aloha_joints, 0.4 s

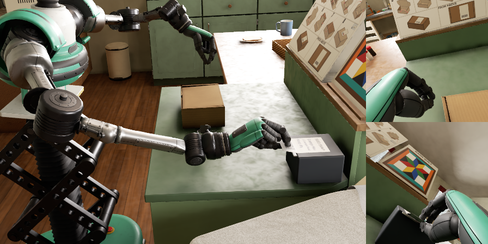R joints 63 58 -79 76 -74 -34 153, 713 -356 84, 88 4 -48, 48 3 88, 0, tips 15 41 123, 24 52 125, 5 52 125, -10 43 56, -22 42 51. L joints 69 60 -56 122 51 -76 83, 526 163 150, 12 -35 -93, -95 -31 -1, 0, tips 15 -43 124, 24 -52 125, 7 -52 125, -10 -40 61, -21 -39 55. Torso joints 245. Base. Camera 535 -1268 567, -7 91 -42, 100 5 -5
[1.198, 1.054, -0.984, 2.134, 0.887, -1.319, 1.443, 0.00, 0.015, -0.043, 0.124, 0.024, -0.052, 0.125, 0.007, -0.052, 0.125, -0.010, -0.040, 0.061, -0.021, -0.039, 0.055, 1.093, 1.008, -1.374, 1.322, -1.299, -0.594, 2.667, 0.00, 0.015, 0.041, 0.123, 0.024, 0.052, 0.125, 0.005, 0.052, 0.125, -0.010, 0.043, 0.056, -0.022, 0.042, 0.051, 0.245, 0.000, 0.000, 0.000]

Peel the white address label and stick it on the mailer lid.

[1.198, 1.052, -0.985, 2.131, 0.887, -1.318, 1.442, 0.01, 0.015, -0.047, 0.123, 0.023, -0.050, 0.124, 0.006, -0.050, 0.124, -0.010, -0.041, 0.060, -0.021, -0.040, 0.054, 1.086, 1.140, -1.341, 1.521, -1.161, -0.585, 2.528, 0.00, 0.017, 0.056, 0.117, 0.021, 0.043, 0.121, 0.005, 0.043, 0.120, -0.010, 0.044, 0.055, -0.021, 0.041, 0.051, 0.245, 0.000, 0.000, 0.000]
